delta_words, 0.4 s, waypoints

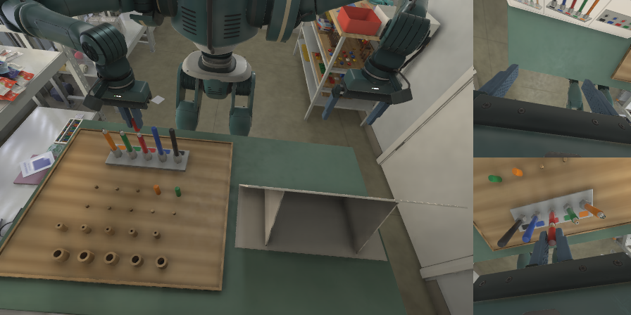R -234 442 423, -1 100 0, -100 -1 5, 14. L 327 377 429, 0 100 0, -100 0 6, 110. Base. Camera 1420, 7 80 59, 100 -9 0

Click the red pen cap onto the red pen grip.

R down 21 near 1 close 14 L right 0 B500500500
